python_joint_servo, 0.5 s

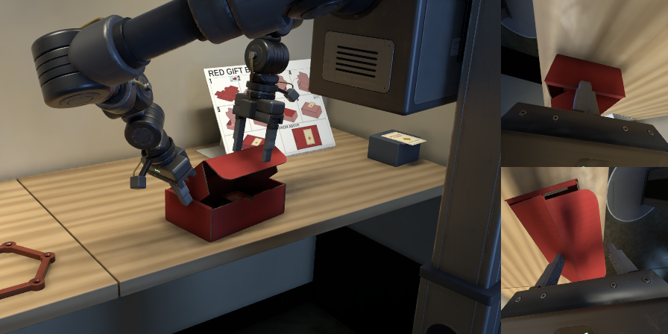R joints 83 9 -104 102 -66 -10 89, 440 -17 177, 0 17 -99, -100 -2 0, 79. L joints 62 33 -94 89 -47 -4 49, 494 126 85, 1 -49 -87, 100 3 0, 0. Torso joints 847. Base. Camera -459 876 590, 67 -66 -33, -69 -72 4
right.servo_j([1.443, 0.161, -1.822, 1.774, -1.155, -0.176, 1.553])
right.gripper.move(0.079)
left.servo_j([1.090, 0.584, -1.636, 1.558, -0.812, -0.068, 0.849])
left.gripper.move(0.000)
torso.move(0.847)
base.move(0.000, 0.000, 0.000)

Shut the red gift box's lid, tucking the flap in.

right.servo_j([1.420, 0.162, -1.850, 1.803, -1.126, -0.304, 1.553])
right.gripper.move(0.070)
left.servo_j([1.085, 0.566, -1.648, 1.531, -0.816, -0.078, 0.844])
torso.move(0.846)
